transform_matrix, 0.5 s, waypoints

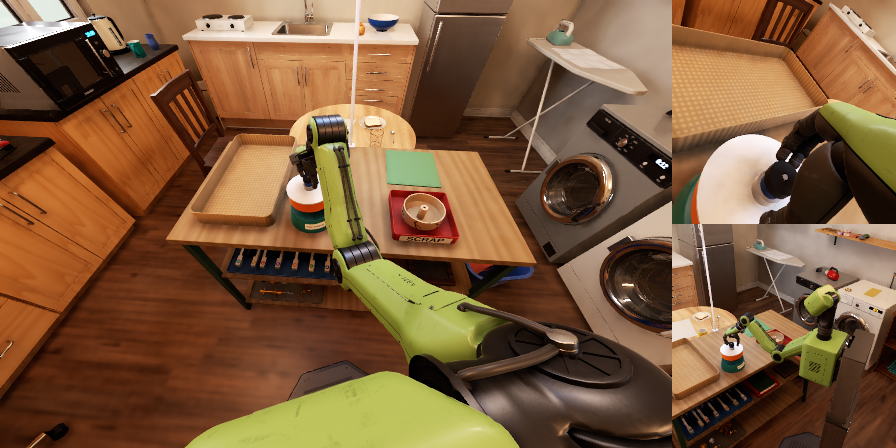R 651 -77 185, 1 -2 -100, 96 27 0, 52, tips 14 13 124, 24 80 125, 7 80 125, -10 40 66. Base. Head -15 52. Camera 122 -20 632, 60 -16 -79, -26 -97 0
matrix: -0.272 0.962 0.006 0.651 0.962 0.272 -0.022 -0.077 -0.023 0.000 -1.000 0.185; gripper: 0.052; thumb: 0.014 0.013 0.124; index: 0.024 0.080 0.125; middle: 0.007 0.080 0.125; ring: -0.010 0.040 0.066
base: 0.000 0.000 0.000
head: -0.260 0.906

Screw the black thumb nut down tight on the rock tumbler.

matrix: -0.605 0.766 0.216 0.658 0.720 0.643 -0.261 -0.074 -0.339 -0.002 -0.941 0.184; thumb: 0.015 0.013 0.124; middle: 0.006 0.081 0.125; ring: -0.010 0.041 0.065
head: -0.259 0.904
